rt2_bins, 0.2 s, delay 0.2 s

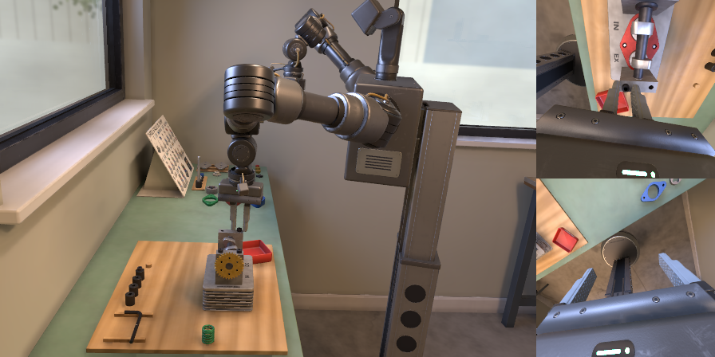R 352 -160 1272, 0 0 -100, 0 -100 0, 110. L 386 324 1036, 0 -1 -100, 100 9 0, 21. Base. Camera 92 1431 1533, 19 -93 -30, -97 -22 6

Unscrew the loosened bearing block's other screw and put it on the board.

0 128 128 128 128 128 128 0 128 128 128 129 126 38 207 128 128 128
